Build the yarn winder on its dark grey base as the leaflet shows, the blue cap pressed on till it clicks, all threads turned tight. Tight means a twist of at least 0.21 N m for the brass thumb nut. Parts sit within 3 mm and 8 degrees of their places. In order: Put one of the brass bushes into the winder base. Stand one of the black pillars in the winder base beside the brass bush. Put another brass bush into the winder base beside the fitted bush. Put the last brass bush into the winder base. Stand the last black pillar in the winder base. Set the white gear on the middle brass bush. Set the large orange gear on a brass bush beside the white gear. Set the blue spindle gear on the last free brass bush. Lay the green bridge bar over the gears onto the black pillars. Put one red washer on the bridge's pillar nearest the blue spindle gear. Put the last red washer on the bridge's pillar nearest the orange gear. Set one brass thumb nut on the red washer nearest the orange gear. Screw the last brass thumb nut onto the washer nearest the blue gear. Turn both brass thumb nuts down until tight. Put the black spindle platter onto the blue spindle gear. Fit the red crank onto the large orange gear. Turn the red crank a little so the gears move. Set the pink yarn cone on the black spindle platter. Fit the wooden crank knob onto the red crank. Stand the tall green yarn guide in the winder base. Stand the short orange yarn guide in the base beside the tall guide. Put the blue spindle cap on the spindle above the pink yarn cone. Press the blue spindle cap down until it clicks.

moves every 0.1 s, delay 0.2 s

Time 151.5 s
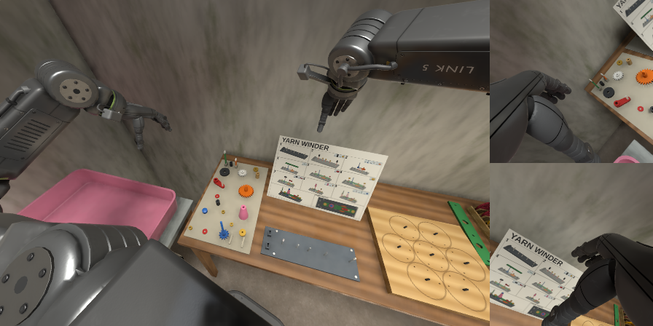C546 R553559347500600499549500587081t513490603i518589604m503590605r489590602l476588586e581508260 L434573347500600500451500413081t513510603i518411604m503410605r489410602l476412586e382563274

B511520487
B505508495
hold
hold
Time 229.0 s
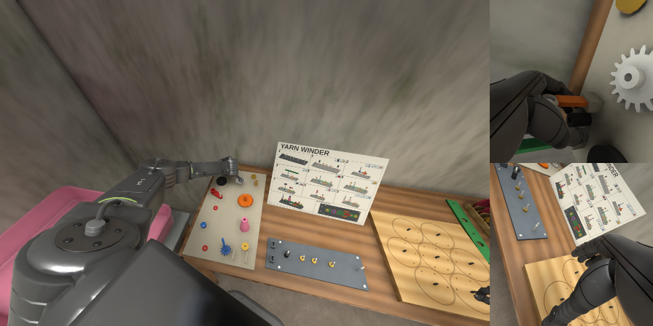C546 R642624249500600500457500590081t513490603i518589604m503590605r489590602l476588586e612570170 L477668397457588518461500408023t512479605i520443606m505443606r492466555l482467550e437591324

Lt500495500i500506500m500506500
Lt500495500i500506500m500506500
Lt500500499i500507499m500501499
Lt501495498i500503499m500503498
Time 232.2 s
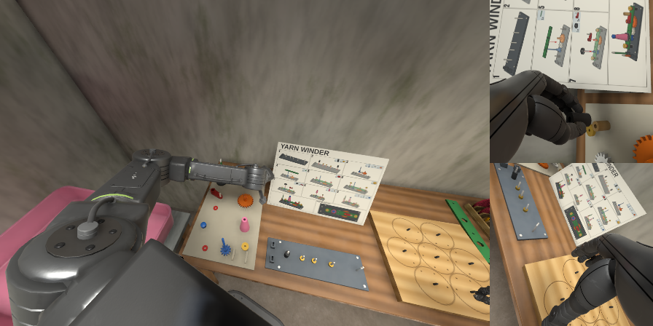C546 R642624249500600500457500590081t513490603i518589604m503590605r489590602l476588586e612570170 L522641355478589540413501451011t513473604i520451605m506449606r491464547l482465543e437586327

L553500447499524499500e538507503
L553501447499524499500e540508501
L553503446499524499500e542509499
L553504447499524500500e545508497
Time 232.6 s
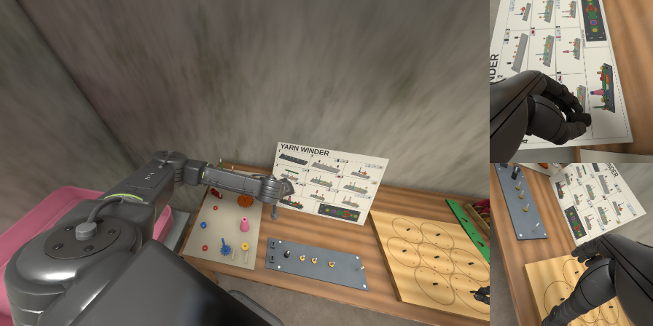C546 R642624249500600500457500590081t513490603i518589604m503590605r489590602l476588586e612570170 L539641339489590543403501475011t513473604i520451605m506449606r491464547l482465543e448588328

L553505447499524500500e547508495
L553506448499524500500e548506493
L552508447499525499500e549505491
L552509448499524499500e550503489
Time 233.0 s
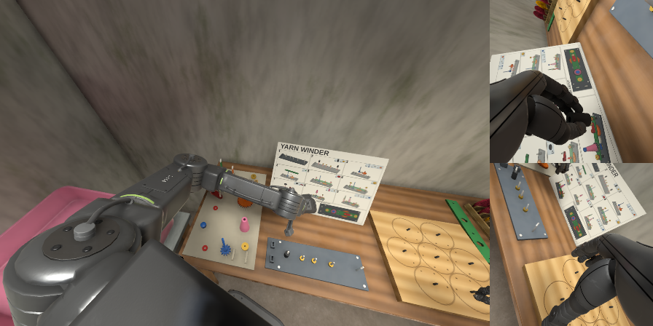C546 R642624249500600500457500590081t513490603i518589604m503590605r489590602l476588586e612570170 L556643323500590544400500500011t513473604i520451605m506449606r491464547l482465543e462591327

L552510448499524499500
L552510448498524499500
L553510448498524499500
L553510448499524499500
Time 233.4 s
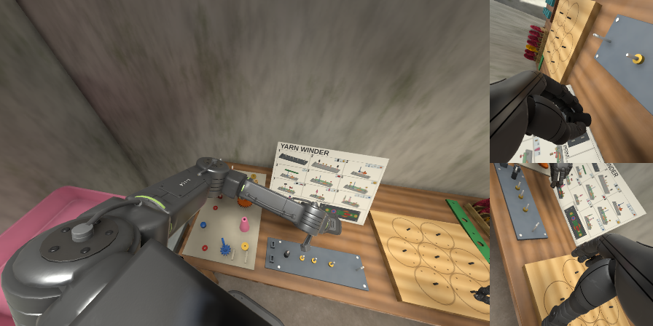C546 R642623249500600500457500590081t513490603i518589604m503590605r489590602l476588586e612570170 L573646306511590541403500526011t513473604i520451605m506449606r491464547l482465543e478591323

L552510449499524500500
L550509451499524500500e552498466
L542509459499520499500e541504466
L532509469499514499500e529509468
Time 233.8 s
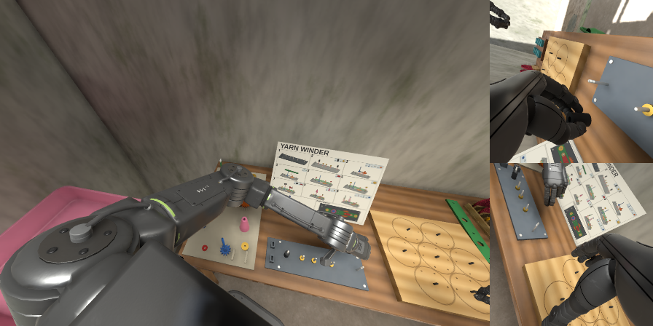C546 R642623249500600500457500590081t513490603i518589604m503590605r489590602l476588586e612570170 L590649290521591536413500550011t513473604i520451605m506449606r491464547l482465543e494590315

L518507481499508499500e517509478
hold
hold
L500500499
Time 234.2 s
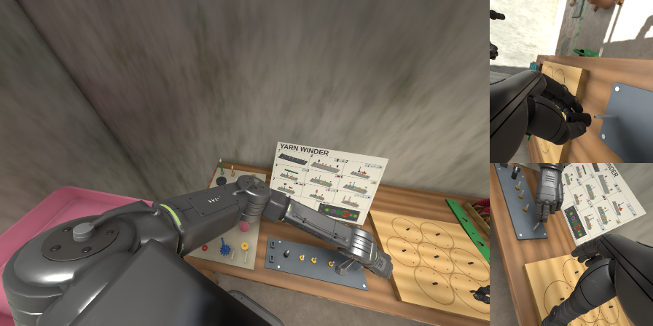C546 R642624249500600500457500590081t513490603i518589604m503590605r489590602l476588586e612570170 L599652283526591532420501561011t513473604i520451605m506449606r491464547l482465543e501593307

hold
hold
L497503500498500501500
L496505500497500501500e499505497
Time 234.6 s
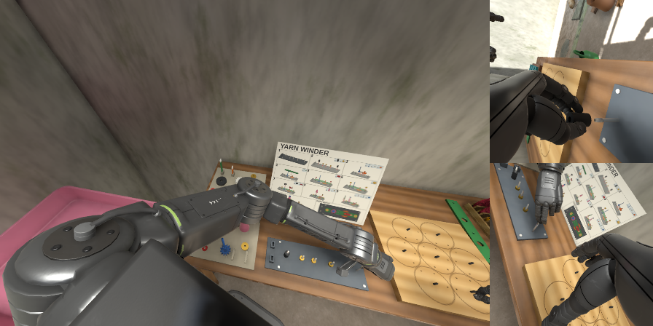C546 R642624249500600500457500590081t513490603i518589604m503590605r489590602l476588586e612570170 L599652282526591532421501561011t513473604i520451605m506449606r491464547l482465543e502593307

L496505501497500501500e499506496
hold
L498501500
hold
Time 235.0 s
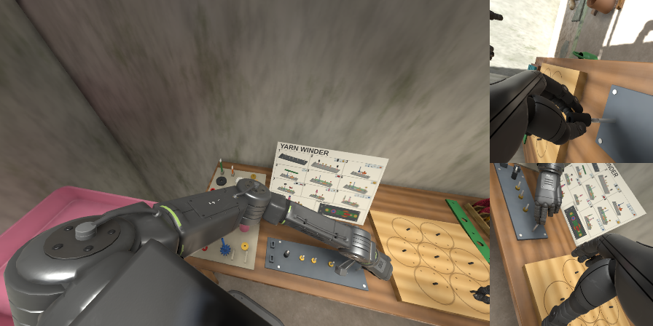C546 R642624249500600500457500590081t513490603i518589604m503590605r489590602l476588586e612570170 L598654282525592529421502561011t513473604i520451605m506449606r491464547l482465543e501594306

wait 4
L498499499
hold
hold
hold
L498500500
L498502500e501504497
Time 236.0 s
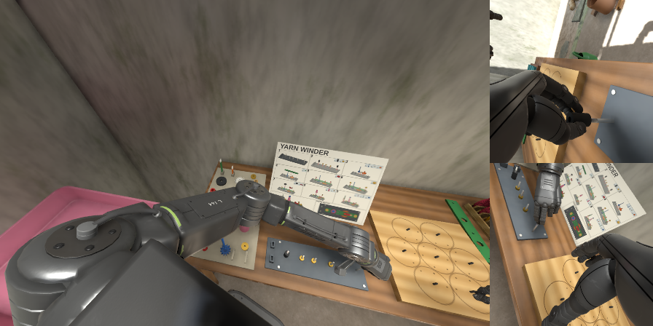C546 R642624249500600500457500590081t513490603i518589604m503590605r489590602l476588586e612570170 L598654282525592529421502561011t513473604i520451605m506449606r491464547l482465543e501595306

L498504500e500507495
L498506500e499510493
L499507499e500509492
L499507499e501507493
L499507499e502504494
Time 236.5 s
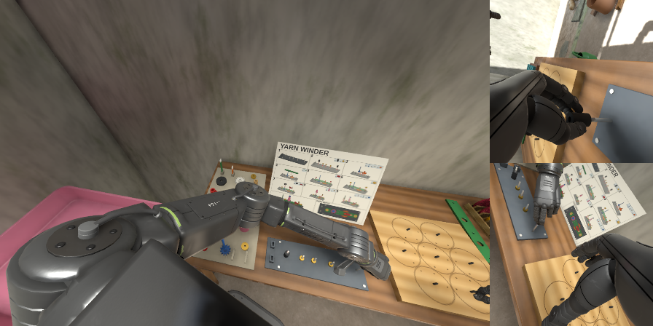C546 R642624249500600500457500590081t513490603i518589604m503590605r489590602l476588586e612570170 L598656282525592529421502561011t513473604i520451605m506449606r491464547l482465543e500597305

L498507500500500500500e502503495
L498507500
L498507500
L498507499
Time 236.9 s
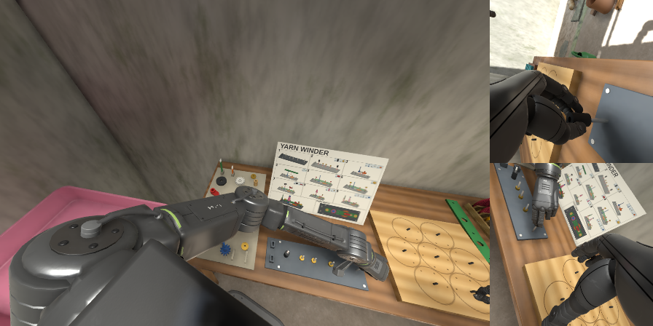C546 R642624249500600500457500590081t513490603i518589604m503590605r489590602l476588586e612570170 L598658282525592529421502561011t513473604i520451605m506449606r491464547l482465543e500598303

L499507499
L499507499
L498507499
L498507499
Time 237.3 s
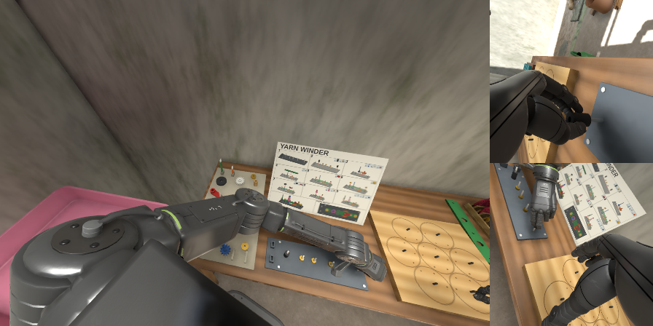C546 R642624249500600500457500590081t513490603i518589604m503590605r489590602l476588586e612570170 L598661282525592529421502561011t513473604i520451605m506449606r491464547l482465543e500599302

L498507499
L498508500
L498508500
L498507500
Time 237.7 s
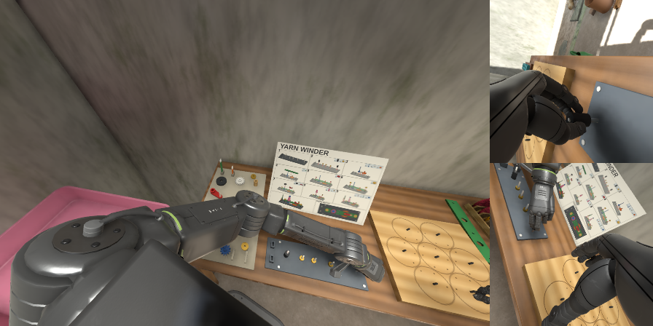C546 R642624249500600500457500590081t513490603i518589604m503590605r489590602l476588586e612570170 L598663282525592529421502561011t513473604i520451605m506449606r491464547l482465543e501600301

L498507499
L499507500
L499507500
L499506499e502505493
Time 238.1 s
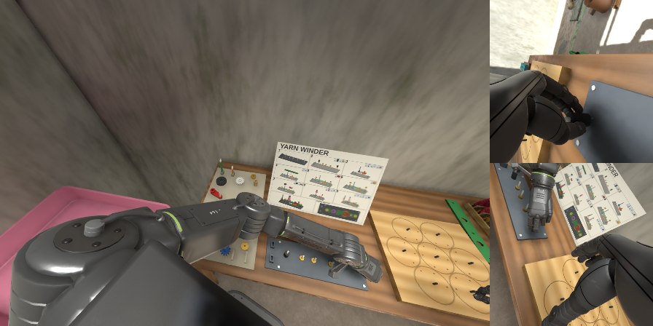C546 R642624249500600500457500590081t513490603i518589604m503590605r489590602l476588586e612570170 L598666282525592529421502561011t513473604i520451605m506449606r491464547l482465543e501601300

L498503499500500500500
hold
hold
hold
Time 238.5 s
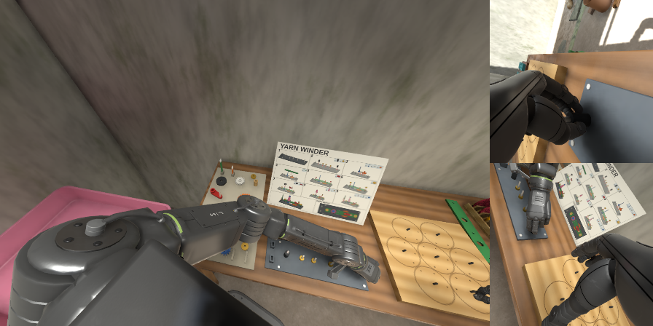C546 R642624249500600500457500590081t513490603i518589604m503590605r489590602l476588586e612570170 L598667282525592529421502561011t513473604i520451605m506449606r491464547l482465543e501602298

Lt501491498i499504499m500506498
Lt500497499i499501499m500502499
Lt500501500i500499500m500499500
Lt500501500i500499500m500499500
Lt500502500i500498500m500498500
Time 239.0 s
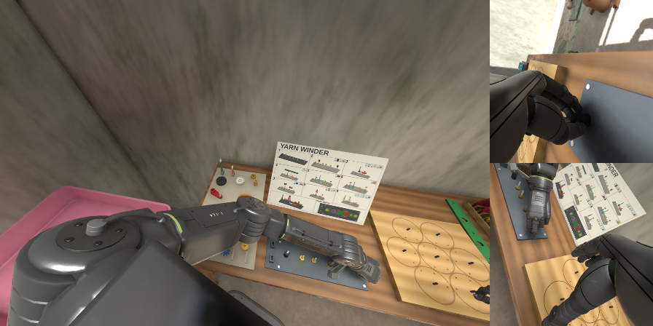C546 R642623249500600500457500590081t513490603i518589604m503590605r489590602l476588586e612570170 L598667282525592529421502561013t512474604i520450605m506448606r491464547l482465543e501602298

Lt500502500i500498500m500498500
Lt500505500i500493500m500494500r500501501l500500501
Lt500503500m500496499r500502503l500501503
Lr500501505l500501502
Lr500501503l501501504
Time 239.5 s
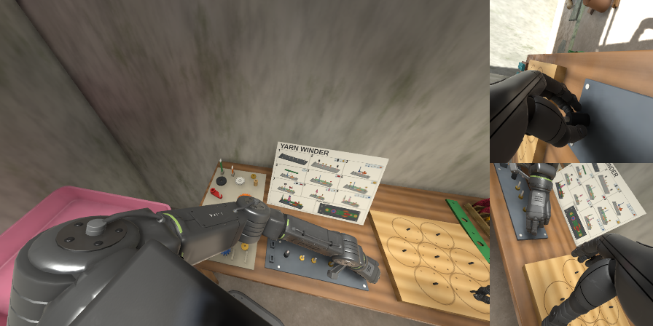C546 R642623249500600500457500590081t513490603i518589604m503590605r489590602l476588586e612570170 L598668282525592529421502561023t512479605i520444605m506442606r491465548l482465544e501602298

L499497499r500500502l500500503
L499486500r500500502
L497473501t501503500i500497500m499498500
L488462507499498501500t501508500i500492500m499492500r500500502l500500501
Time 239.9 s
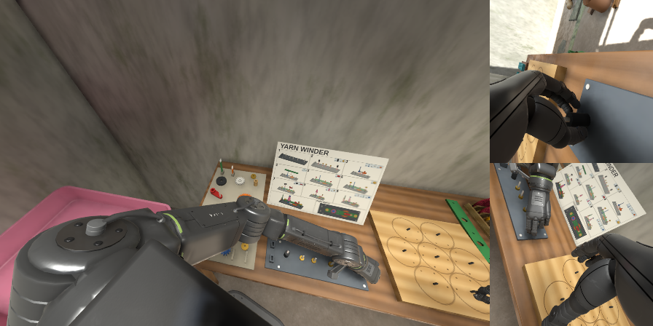C546 R642623249500600500457500590081t513490603i518589604m503590605r489590602l476588586e612570170 L598667282525592529421502561024t512479604i520442605m506442605r491466552l481466548e501602299

L475459515498495501500t500513500i500487500m500487500r500500502
L460467524497492502500t500516500i500485500m500485500
L448477532496490503500m500489500
L441486537496489503500r500500501
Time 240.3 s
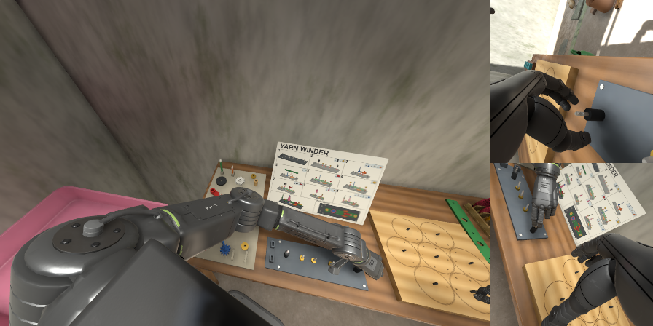C546 R642624249500600500457500590081t513490603i518589604m503590605r489590602l476588586e612570170 L593656286523593529418502558049t512491605i520430605m505430605r491466554l481466549e494600307

L437490539496488503500
L436492540495488503500
L436492540495487503500
L437493541495487504500
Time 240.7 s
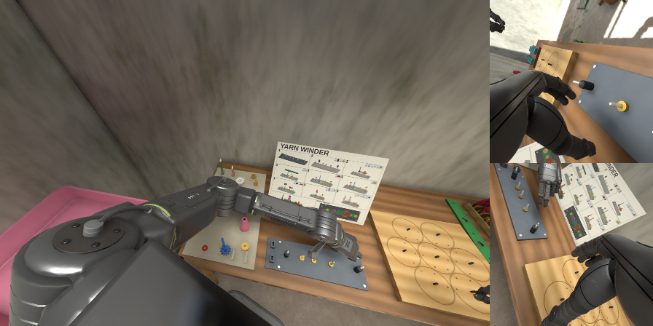C546 R642623249500600500457500590081t513490603i518589604m503590605r489590602l476588586e612570170 L575652297517595527412502547061t513498605i520425605m505424605r491466555l481466549e476601317

L437495542495487503500e440487517
L438496544495487503500
L439498546494487503500
L441499548494487503500
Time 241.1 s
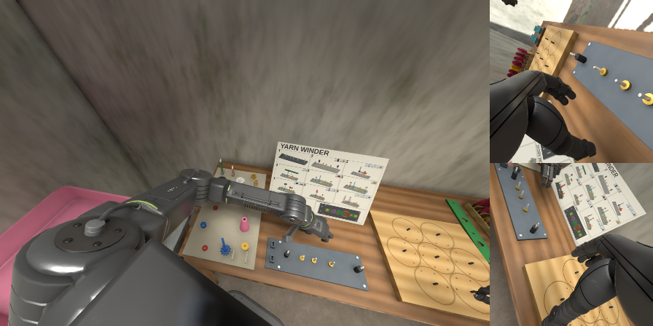C546 R642624249500600500457500590081t513490603i518589604m503590605r489590602l476588586e612570170 L555650310511597524406502535061t513498605i520424605m505424605r491466555l481466549e457598323

L443500549494487502500
L445502551495487502500
L446503553495487502500
L448505554495488502500
